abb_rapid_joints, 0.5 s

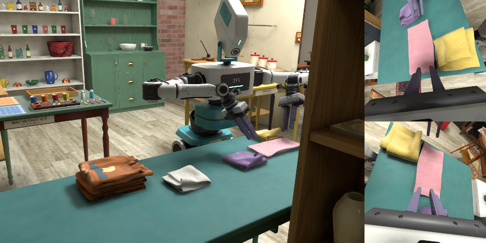R joints 98 67 -94 136 -97 56 -23, 407 -126 850, 36 47 -81, 92 0 40, 28. L joints 88 67 -83 135 -97 60 -25, 408 125 850, 35 -47 -81, -92 0 -40, 28. Torso joints 214. Base. Camera 1424 -1207 1350, -79 54 -29, 56 83 2
T_ROB_R: MoveAbsJ [97.9,66.9,-93.8,135.8,-96.7,55.9,-23.5], vmax, fine, tool0;
T_ROB_R: g_MoveTo 27.9;
T_ROB_L: MoveAbsJ [88.0,66.7,-82.8,135.4,-97.2,60.0,-24.9], vmax, fine, tool0;
T_ROB_L: g_MoveTo 27.8;
Set_torso [214.5];
Set_base [0.0,0.0,0.0];

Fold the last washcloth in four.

T_ROB_R: MoveAbsJ [100.0,66.6,-94.5,135.0,-93.6,56.4,-24.2], vmax, fine, tool0;
T_ROB_L: MoveAbsJ [89.0,66.2,-82.1,134.6,-94.5,61.3,-25.0], vmax, fine, tool0;
Set_base [0.2,0.0,0.0];
